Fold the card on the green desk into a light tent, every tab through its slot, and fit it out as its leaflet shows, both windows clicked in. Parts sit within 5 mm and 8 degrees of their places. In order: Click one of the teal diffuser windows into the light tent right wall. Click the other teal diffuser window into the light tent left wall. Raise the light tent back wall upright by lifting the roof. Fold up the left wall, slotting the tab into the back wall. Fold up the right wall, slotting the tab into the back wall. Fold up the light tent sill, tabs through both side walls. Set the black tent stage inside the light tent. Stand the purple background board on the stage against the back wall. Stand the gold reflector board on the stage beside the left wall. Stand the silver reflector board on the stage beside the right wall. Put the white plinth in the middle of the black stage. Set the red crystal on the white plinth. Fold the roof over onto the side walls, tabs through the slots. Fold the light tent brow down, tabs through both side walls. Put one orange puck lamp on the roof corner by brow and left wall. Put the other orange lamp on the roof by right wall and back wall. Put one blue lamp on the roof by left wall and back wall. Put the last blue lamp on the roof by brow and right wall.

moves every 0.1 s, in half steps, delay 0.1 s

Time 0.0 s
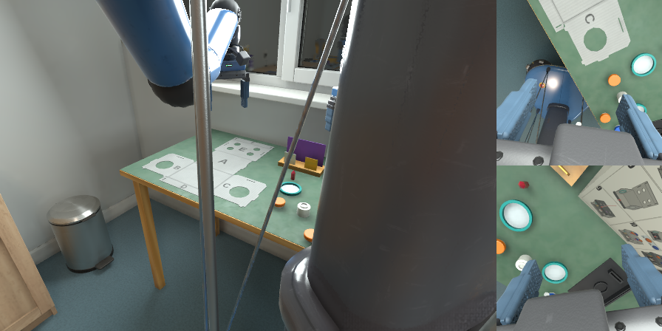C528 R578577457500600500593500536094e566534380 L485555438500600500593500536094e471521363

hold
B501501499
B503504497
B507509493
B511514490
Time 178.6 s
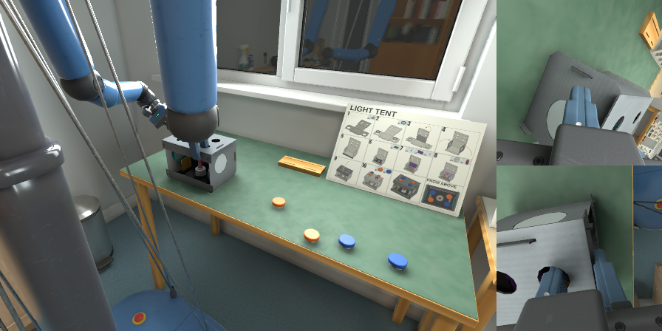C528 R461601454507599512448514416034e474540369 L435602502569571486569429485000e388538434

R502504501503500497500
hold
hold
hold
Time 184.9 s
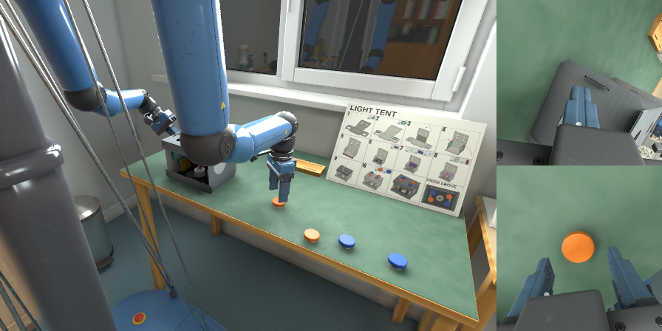C528 R526623427500600500531500405064e482548362 L435610503569571486569429485000e388546435

R502522501
R500520500
R501518498
R500510500
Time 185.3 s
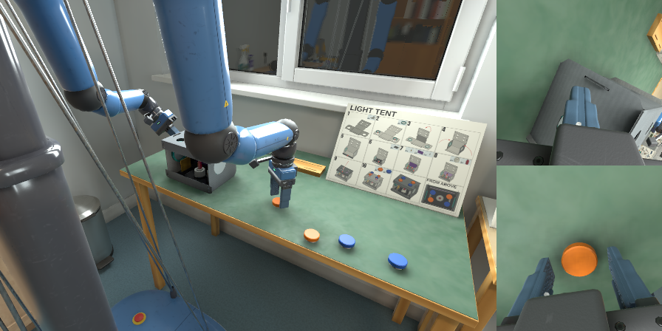C528 R526628427500600500531500405064e483548363 L435610503569571486569429485000e388546435

hold
R500500500
R500500500501500498460
R500500500501500498460
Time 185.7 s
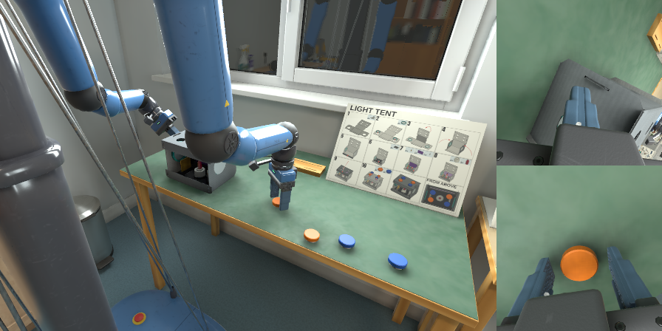C528 R526630427500600500531500405064e483548363 L435610503569571486569429485000e388546435

R500500500500500500460
hold
R500498500500500500460
R500498500500500500490
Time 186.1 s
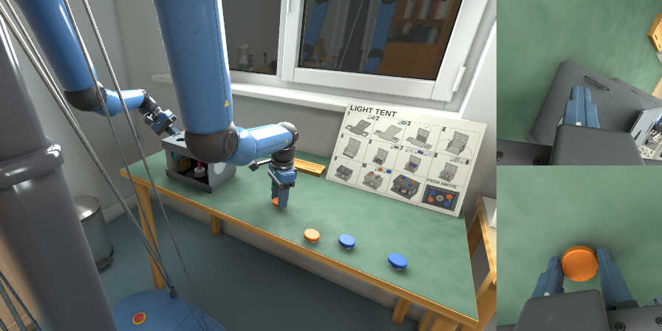C528 R526630427500600500531500405040e483548364 L435610503569571486569429485000e388546435

R500500500500500500490
R500500500500500500490
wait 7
R498478499
R494454504
R473440517499494502500
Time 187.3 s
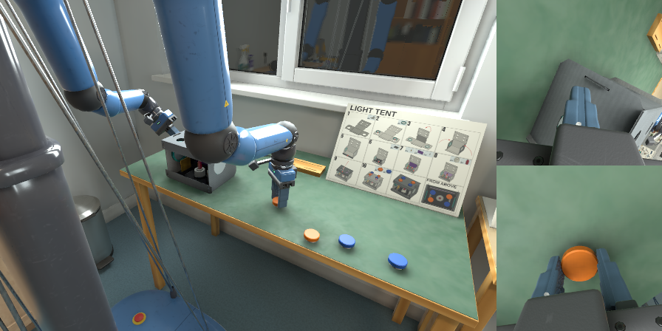C528 R526628427501600500531500405040e483548363 L435610503569571486569429485000e388546435

R452432531500488504500
R439430541499486506500
R433432545498484506500
R430434546498482504500
